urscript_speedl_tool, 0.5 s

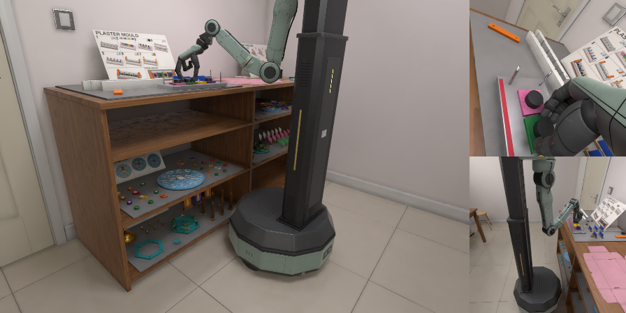R -230 108 1407, 0 100 0, -100 0 1, 35, tips 20 29 149, 31 83 150, 8 83 150, -14 51 67. Base. Camera 1045, 1 35 94, 100 -2 0

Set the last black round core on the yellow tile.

speedl(in_tool([0.000, 0.000, 0.000, 0.00, 0.00, 0.00]), a=5)
rq_move(139)
set_thumb([0.000, -0.014, -0.001])
set_index([0.000, 0.016, 0.000])
set_middle([0.000, 0.015, 0.000])
set_ring([0.000, -0.003, 0.020])
set_base([0.000, 0.000, 0.000])
